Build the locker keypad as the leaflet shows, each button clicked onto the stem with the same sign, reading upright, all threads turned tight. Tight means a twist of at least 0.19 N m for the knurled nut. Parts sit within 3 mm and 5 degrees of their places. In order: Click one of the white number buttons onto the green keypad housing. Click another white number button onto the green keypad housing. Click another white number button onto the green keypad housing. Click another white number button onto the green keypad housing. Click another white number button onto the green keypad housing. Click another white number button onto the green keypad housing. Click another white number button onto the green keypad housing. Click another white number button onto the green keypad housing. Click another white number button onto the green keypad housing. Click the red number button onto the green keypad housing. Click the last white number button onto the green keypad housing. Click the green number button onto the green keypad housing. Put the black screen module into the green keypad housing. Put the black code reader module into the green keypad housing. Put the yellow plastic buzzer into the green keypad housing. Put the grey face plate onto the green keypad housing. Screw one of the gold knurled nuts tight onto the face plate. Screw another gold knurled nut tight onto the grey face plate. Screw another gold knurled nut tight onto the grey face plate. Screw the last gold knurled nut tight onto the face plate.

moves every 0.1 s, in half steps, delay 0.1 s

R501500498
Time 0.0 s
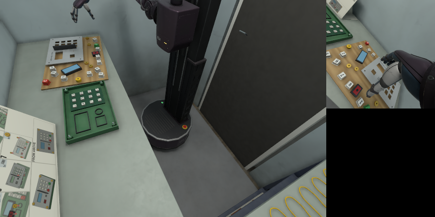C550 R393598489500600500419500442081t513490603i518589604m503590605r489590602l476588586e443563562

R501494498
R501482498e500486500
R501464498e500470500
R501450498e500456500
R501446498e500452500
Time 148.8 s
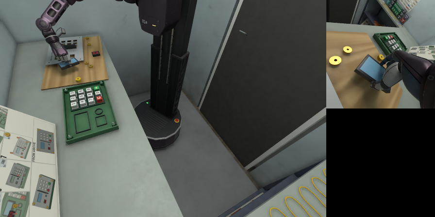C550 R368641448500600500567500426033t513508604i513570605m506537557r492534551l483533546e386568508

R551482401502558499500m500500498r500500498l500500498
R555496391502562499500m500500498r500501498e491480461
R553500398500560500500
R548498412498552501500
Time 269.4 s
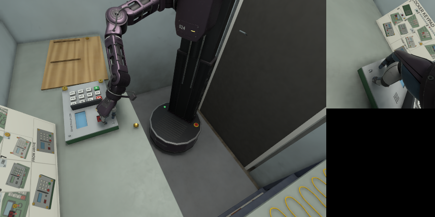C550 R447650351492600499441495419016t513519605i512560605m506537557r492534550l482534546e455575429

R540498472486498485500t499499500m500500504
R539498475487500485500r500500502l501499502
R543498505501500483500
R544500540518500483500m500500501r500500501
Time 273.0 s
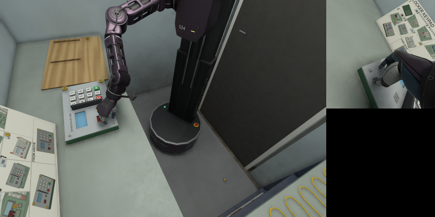C550 R447650351492600499442495419017t512518605i513560605m506537562r492534556l482533550e455574429

R540500472486500485500e512508490
R541498474487500485500
R543498505501500483500
R544498540516498483500
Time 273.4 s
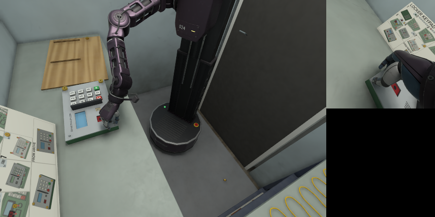C550 R454650346501600493441495419017t512518605i513560605m506537562r492534556l482533550e456575428

R516498550519498495500
R483498536515500508500
R467500530514500515500
R466498526513500515500
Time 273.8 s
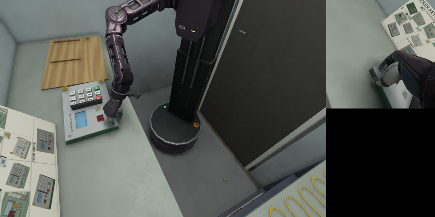C550 R454650355502600504441504419018t512518605i513560605m506537563r492534556l482533550e453572430

R460500499499500517500e501498498
R460498461483500519500e517508487
R489498453479498508500
R523500464486500494500
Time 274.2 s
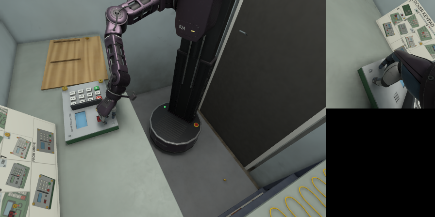C550 R447650351492600499442494419017t512518605i513560605m506537563r492534556l482533550e455573429

R538500471487500485500
R537498469486500485500
R523498477
R512498490495500497500
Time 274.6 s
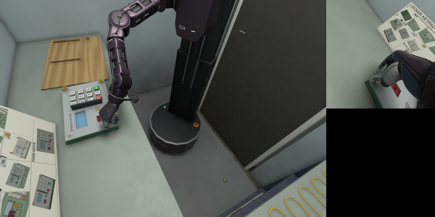C550 R453650345501600491441493419017t512518605i513560605m506537563r492534556l482533550e457576427

hold
hold
hold
R523498529512498490500
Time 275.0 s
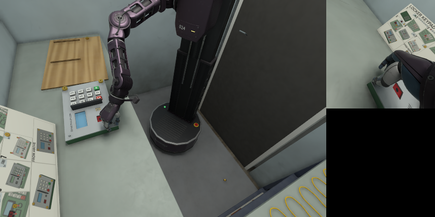C550 R454650345501600490441493420017t512518605i513560605m506537563r492534556l482533550e457576427

R537498552523498485500
R517498553521500494500
R485498535515500508500e490478507
R467500530514500515500
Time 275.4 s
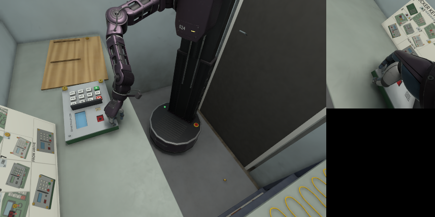C550 R456650354504600502441504419017t512518605i513560605m506537563r492534556l482533550e453573430

R466498526513500515500
R460500499499500517500
R460498461483498519500
R489500453481500507500
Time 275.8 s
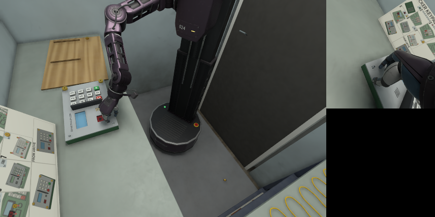C550 R447650354493600502441498419017t512518605i513560605m506537563r492534556l482533550e454573430

R523500463486500494500
R541498470486500485500
R541498474487500485500
R543498507501500481500e498490499
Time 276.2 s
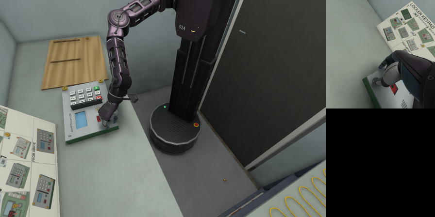C550 R453650346499600493441494419018t512518605i513560605m506537563r492534556l482533550e456576428

R545498542517498481500e484476509
R516498550519498495500
R483498536515500508500
R465498531513500515500
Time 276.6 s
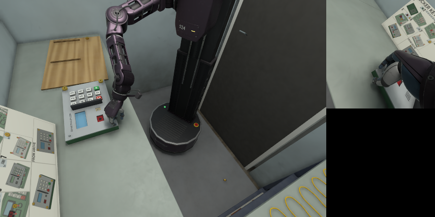C550 R456650354504600502441504419017t512518605i513560605m506537563r492534556l482533550e454572430

R466498526513500515500
R462500496499500519500
R460500459484500519500
R489500453481500507500
